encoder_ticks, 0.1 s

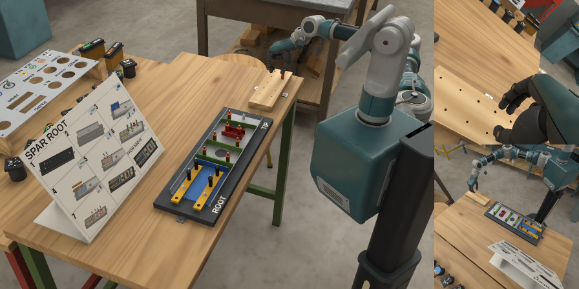R joints 90 53 -95 68 106 -49 -21, 683 -295 97, 2 3 -100, 86 51 3, 24, tips 15 27 124, 24 67 126, 6 67 126, -10 40 66, -22 39 59. Torso joints 693. Base. Camera -437 768 1013, 63 -44 -64, -58 -82 0
3077,2653,968,2824,3249,1492,1805,24,15,27,124,24,67,126,6,67,126,-10,40,66,-22,39,59,693,0,0,2048

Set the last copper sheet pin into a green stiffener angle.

3041,2637,1008,2718,3296,1468,1692,24,15,27,124,24,67,126,6,67,126,-10,40,66,-21,39,59,693,0,0,2048
